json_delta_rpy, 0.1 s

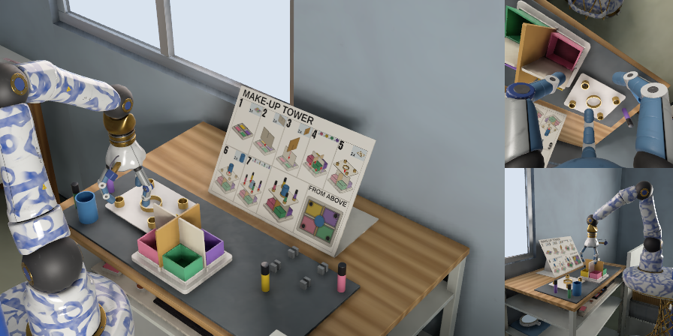R 435 86 969, 0 -3 -100, 27 96 -2, 79, tips 0 -47 146, 41 24 146, -41 24 146. Base. Camera -797 -888 2119, 72 38 -58, 45 -89 -3

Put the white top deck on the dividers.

{"arm": {"position": {"x": 15.9, "y": 7.0, "z": -4.0}, "rotation": {"roll": 0.2, "pitch": 0.0, "yaw": 0.0}}}
